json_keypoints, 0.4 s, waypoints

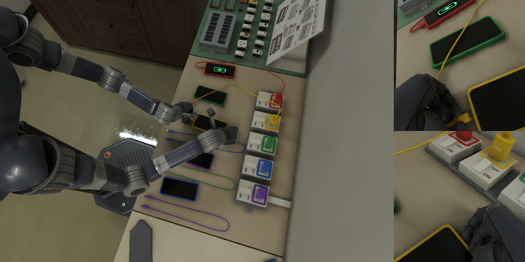R 596 -173 4, -3 45 -89, 95 -26 -16, 20, tips 16 23 106, 17 72 108, 6 43 75, -10 40 66, -21 39 60. L 490 -55 -3, 8 -22 -97, -63 -77 12, 0, tips 18 -35 106, 19 -55 108, 7 -45 63, -10 -43 56, -22 -42 51. Base. Camera 373 -460 920, 12 34 -93, 90 -42 -4
{"right": {"points": [599.1, -226.7, 111.0, 576.7, -167.6, 7.0, 614.9, -178.1, 0.6], "thumb": [16.3, 22.7, 105.8], "index": [16.7, 72.2, 107.7], "middle": [6.0, 43.4, 74.6], "ring": [-9.8, 40.1, 66.4], "little": [-21.3, 39.2, 60.0]}, "left": {"points": [480.2, -28.4, 113.6, 483.8, -63.0, -1.7, 496.5, -47.6, -4.2], "thumb": [17.8, -35.1, 105.8], "index": [18.6, -55.4, 108.0], "middle": [6.7, -44.9, 62.9], "ring": [-9.8, -43.3, 55.6], "little": [-22.0, -41.6, 50.6]}, "base": [0.0, 0.0, 0.000]}

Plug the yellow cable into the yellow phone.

{"right": {"points": [595.9, -224.8, 98.9, 578.8, -167.6, -6.0, 603.6, -174.3, -10.5], "thumb": [17.5, 31.8, 103.7], "index": [18.7, 61.1, 103.7], "middle": [6.1, 43.5, 70.5], "ring": [-9.8, 40.0, 62.4], "little": [-20.4, 39.2, 56.9]}, "left": {"points": [485.0, -35.6, 114.7, 487.5, -65.4, -1.9, 501.1, -50.1, -3.7], "thumb": [22.6, -57.8, 91.7], "index": [24.7, -33.4, 90.7], "middle": [6.7, -45.0, 63.0], "ring": [-9.9, -43.4, 55.5], "little": [-21.7, -41.5, 50.8]}, "base": [0.0, -0.1, 0.000]}
